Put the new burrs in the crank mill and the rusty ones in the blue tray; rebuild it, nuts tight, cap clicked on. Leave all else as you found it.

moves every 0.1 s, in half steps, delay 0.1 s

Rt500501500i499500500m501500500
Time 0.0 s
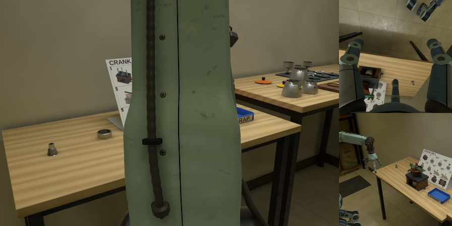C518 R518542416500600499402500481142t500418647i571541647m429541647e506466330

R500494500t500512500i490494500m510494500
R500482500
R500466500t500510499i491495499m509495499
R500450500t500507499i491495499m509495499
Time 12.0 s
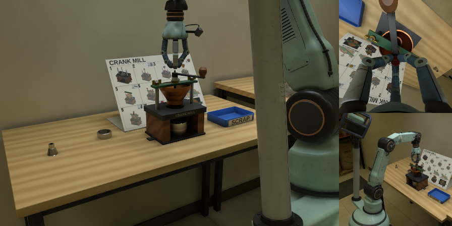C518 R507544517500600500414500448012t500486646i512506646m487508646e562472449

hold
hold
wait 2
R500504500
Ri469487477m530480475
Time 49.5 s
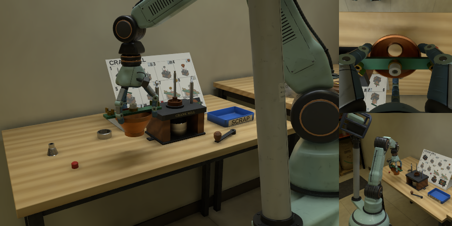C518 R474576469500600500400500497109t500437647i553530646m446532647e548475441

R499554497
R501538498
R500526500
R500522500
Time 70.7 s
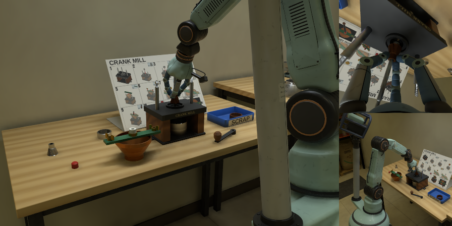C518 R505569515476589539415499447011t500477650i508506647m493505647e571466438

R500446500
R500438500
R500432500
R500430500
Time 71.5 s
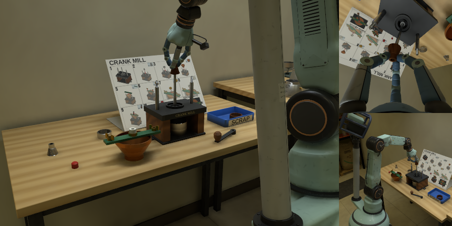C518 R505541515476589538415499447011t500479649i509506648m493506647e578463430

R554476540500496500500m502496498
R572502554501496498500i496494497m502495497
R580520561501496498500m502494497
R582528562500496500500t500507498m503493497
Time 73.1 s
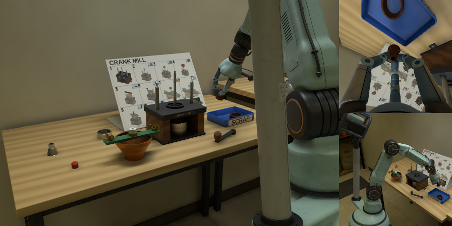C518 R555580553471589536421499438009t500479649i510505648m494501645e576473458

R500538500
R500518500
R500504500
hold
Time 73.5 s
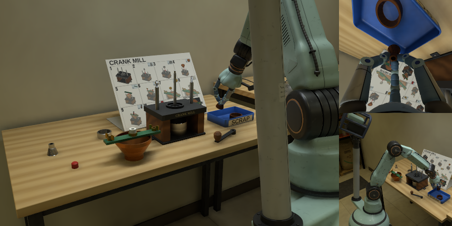C518 R556587554472589536421500438009t500479649i510505648m494501645e576476463

hold
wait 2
R500500500496500499500
R497502501493500496500
R497506503486500491500
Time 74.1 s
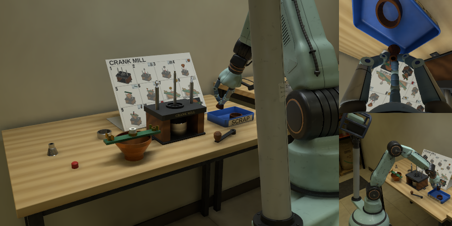C518 R556587554472590534421499438009t500479649i510505648m494501645e576476464

R496508505479500487500
R497508508476500483500
R497510509475502481500
R497520508475502481500
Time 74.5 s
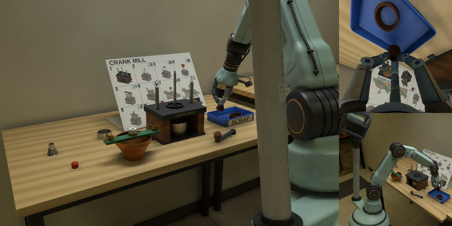C518 R555589555482596520421498439009t500479649i510505648m495501645e574480468

R498530506479502482500
R499538504487502489500
R497540501
R498534499
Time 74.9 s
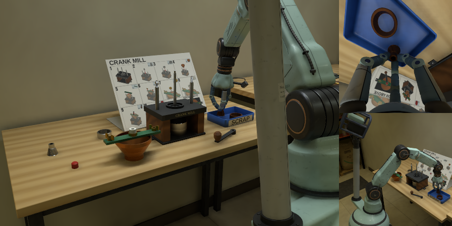C518 R555596555493600507420498440009t500479649i510505648m495501645e571487477

R500524500
R500512500
hold
Ri497496498m501503501
Rm501505501
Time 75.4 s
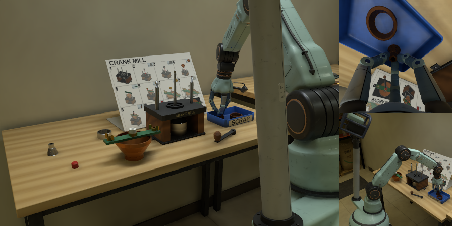C518 R555600555493599507420498440009t500479649i510505648m494501645e570489479

Rm501505501
R501502498
Rm500499500
R500500500i497494498m500498499
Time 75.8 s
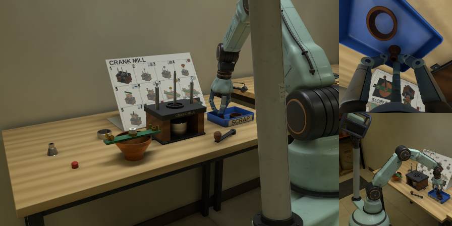C518 R555600555493599507420498440010t500480649i509507648m495506646e570489479

hold
hold
Rt500497499i502501500m497502500
hold
Rt500497499
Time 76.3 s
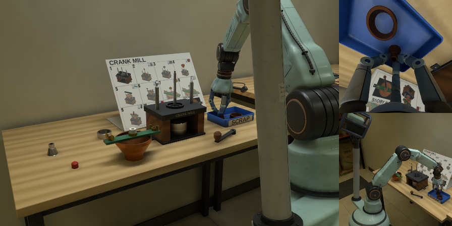C518 R555600555493599507420498440012t500478649i510507648m493505645e570489479

Rt500497499i502501500m497502500
Rt500497499m497501500
R500500500t500497499i502500500m496501501
Rt500496499
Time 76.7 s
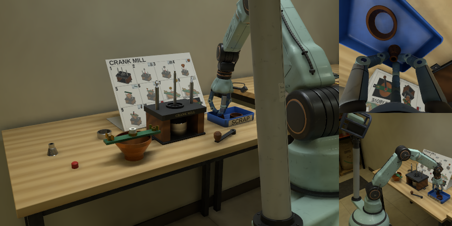C518 R555600555493599507420498440019t500475647i512508648m490507646e570489479

Rt500496500i502500500
Rt500495500
Rt500495500i501500499m499500500
Rt500496500
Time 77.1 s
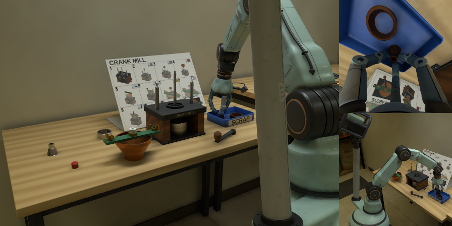C518 R555600555493599507420498440024t500470647i514508648m488508646e570489479

Rt500497500i500500499
R500498500i499500499
R500488500
R500474500
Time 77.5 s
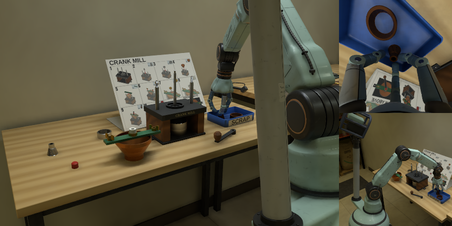C518 R555600555493599507420498440027t500466647i513508647m487508646e570489479

R500448500
R496424499
R484412497500498500500
R467412493499496502500
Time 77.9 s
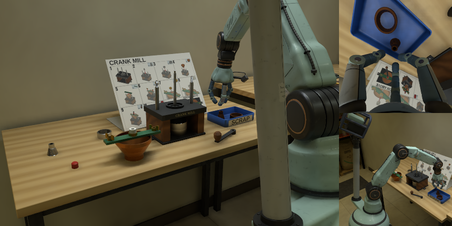C518 R555587555493599507420498440027t500466647i513508647m487508646e571485475

R440428490501494504500
R419452489501492504500
R405478488501490504500
R399494486501490504500
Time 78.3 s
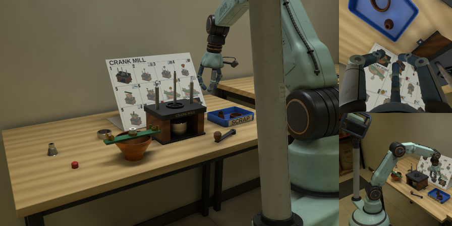C518 R540573553490599508424497436027t500466647i513508647m487508646e569481469

R400502485501490504500
R400504485502490507500
R396504483502490507500
R401504481502490505500
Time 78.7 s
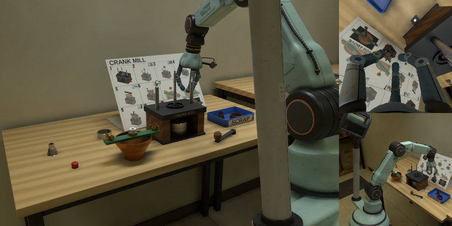C518 R517573549486599507429495430027t500466647i513508647m487508646e561484469

R400504478502490505500
R401504474502490507500
R402504471504490508500
R403504469504488508500
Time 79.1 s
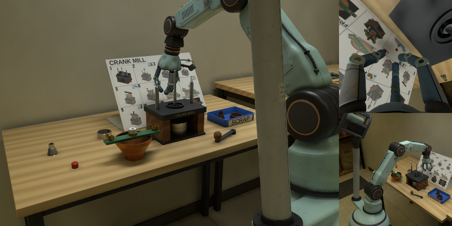C518 R495574544482598508435494425027t500466647i513508647m487508646e553487469

R405504463502488507500
R406504459502488507500
R407502457504488508500
R408504454504488506500
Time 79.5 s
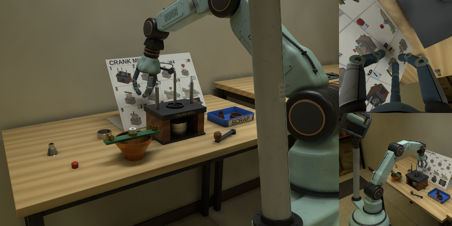C518 R474575536477597508442493419027t500466647i513508647m487508646e545491468

R409504450504488506500
R411506444504488508500
R416506442504488508500
R417504440504488508500
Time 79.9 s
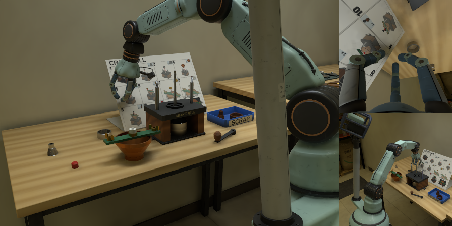C518 R454576524472596509450493414027t500466647i513508647m487508646e537494464

R420504437504488508500
R422504433506488506500
R425504430506488506500
R426504426504488508500
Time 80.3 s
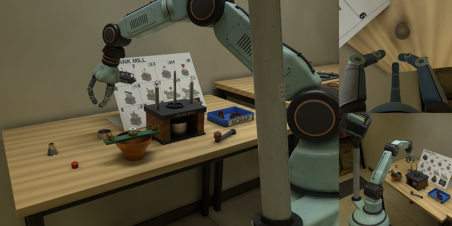C518 R436577510467594510458495409027t500466647i513508647m487508646e530497459

R430504425504488508500
R433506424506488506500
R436506421506488506500
R438504417504488506500
